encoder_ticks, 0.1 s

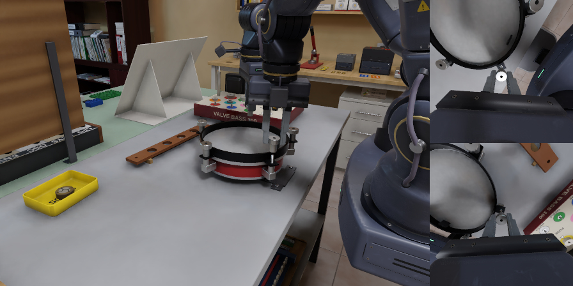R joints 12 41 42 100 -49 68 -166, 458 -106 129, 0 0 -100, 62 -78 1, 23. L joints -32 21 -3 125 -22 47 156, 320 84 130, 0 -1 -100, -94 -33 0, 23. Torso joints 497. Base. Camera 142 644 369, 45 -80 -40, -87 -50 1
2184,2514,2526,3182,1486,2818,155,23,1689,2283,2018,3467,1792,2580,3821,23,497,0,0,2048

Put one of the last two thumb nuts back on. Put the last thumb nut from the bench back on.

2185,2518,2527,3183,1482,2816,145,14,1706,2287,2038,3469,1782,2578,3843,15,498,0,0,2048
